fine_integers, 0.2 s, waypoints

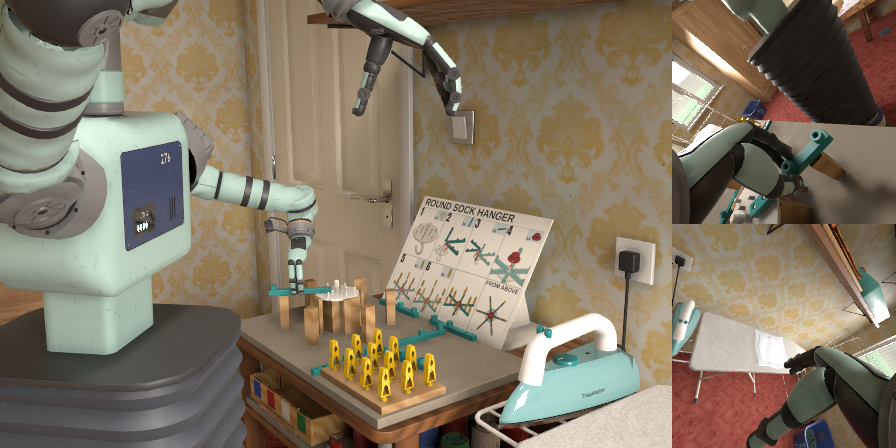R 453 -146 538, 0 0 -100, 100 0 0, 81, tips 13 -10 103, 18 89 104, 3 90 105. L 133 540 114, 0 0 -100, -23 97 0, 20, tips 13 -23 105, 18 -56 105, 3 -56 105. Base. Camera 534 -905 567, -20 96 -20, 98 20 -3
45261,-14613,53799,-22197,-22229,6,8060,1260,-1034,10330,1784,8897,10428,338,8962,10529,13279,54029,11425,-3587,31176,-43,1988,1293,-2321,10471,1812,-5582,10499,313,-5557,10516,0,0,0

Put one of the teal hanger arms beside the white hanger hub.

45245,-14620,53795,-22190,-22218,-3,8060,1258,-1031,10331,1785,8896,10429,337,8960,10529,13260,54013,11454,-3586,31176,-33,1275,1293,-2921,10471,1812,-5182,10499,313,-5057,10516,0,-1,0
